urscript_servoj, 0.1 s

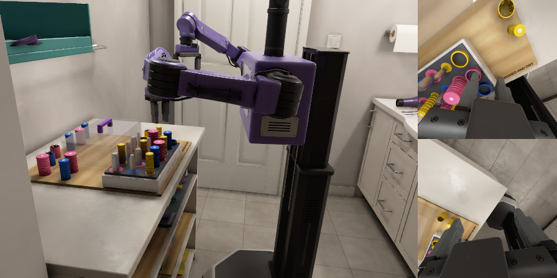R joints 157 89 53 123 45 152 -149, 353 -372 1062, 0 0 -100, -83 -55 0, 94. L joints 97 7 89 90 -47 -110 68, 429 -72 935, -1 1 -100, -78 -63 0, 32. Torso joints 689. Camera 254 1028 1266, -1 -94 -34, -100 -1 4
servoj([2.7384, 1.5447, 0.9297, 2.1486, 0.7904, 2.6509, -2.5967]) # right
rq_move(0) # right
servoj([1.6929, 0.1298, 1.5571, 1.5742, -0.8188, -1.9265, 1.1787]) # left
rq_move(169) # left
set_torso([0.689])

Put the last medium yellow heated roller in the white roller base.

servoj([2.7404, 1.5420, 0.9322, 2.1452, 0.7903, 2.6563, -2.6012]) # right
servoj([1.6561, -0.1009, 1.5365, 1.2929, -0.8747, -1.8852, 1.1845]) # left
set_torso([0.687])
